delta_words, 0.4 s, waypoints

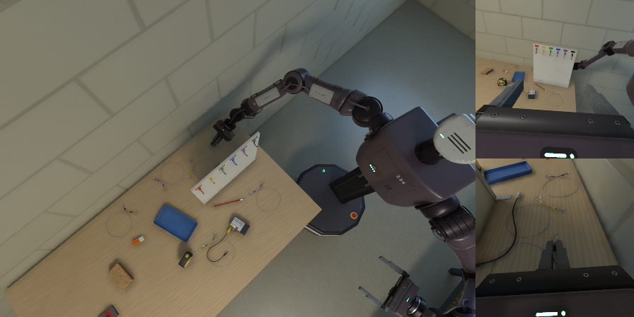R -140 1341 492, -62 57 -53, -65 -1 76, 5. L 436 952 -108, -76 14 64, 64 -4 77, 110. Base. Camera 2186, -1 96 29, 100 1 0

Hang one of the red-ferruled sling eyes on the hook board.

R right 7 up 63 away 16 tipaway 0 close 5 L right 0 B500500500
